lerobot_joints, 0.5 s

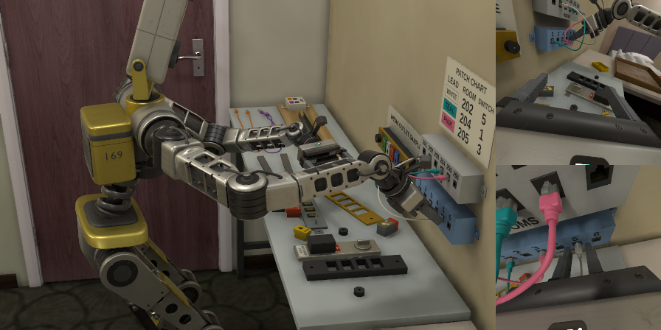R joints 87 77 -81 78 74 -49 -160, 576 -555 179, 73 -16 -66, -23 -97 -1, 26. L joints 52 -4 -48 69 -88 44 -54, 504 -220 157, 10 -98 -15, -100 -10 0, 110. Torso joints 338. Base. Camera -308 -1661 939, 32 85 -42, 93 -36 0
{"right_j1.pos": 86.9, "right_j2.pos": 76.8, "right_j3.pos": -81.1, "right_j4.pos": 78.3, "right_j5.pos": 74.1, "right_j6.pos": -49.0, "right_j7.pos": -160.3, "right_grip.pos": 23, "left_j1.pos": 51.9, "left_j2.pos": -3.7, "left_j3.pos": -48.4, "left_j4.pos": 69.0, "left_j5.pos": -87.7, "left_j6.pos": 43.6, "left_j7.pos": -53.6, "left_grip.pos": 100, "t1.pos": 338.4, "forward.pos": 0.0, "left.pos": 0.0, "turn_left.pos": 0.0}

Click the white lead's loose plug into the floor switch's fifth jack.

{"right_j1.pos": 88.9, "right_j2.pos": 80.9, "right_j3.pos": -79.4, "right_j4.pos": 86.9, "right_j5.pos": 72.1, "right_j6.pos": -54.0, "right_j7.pos": -156.1, "right_grip.pos": 23, "left_j1.pos": 51.9, "left_j2.pos": -3.8, "left_j3.pos": -48.4, "left_j4.pos": 68.9, "left_j5.pos": -87.7, "left_j6.pos": 43.6, "left_j7.pos": -53.7, "left_grip.pos": 100, "t1.pos": 338.4, "forward.pos": 0.0, "left.pos": 0.0, "turn_left.pos": 0.0}
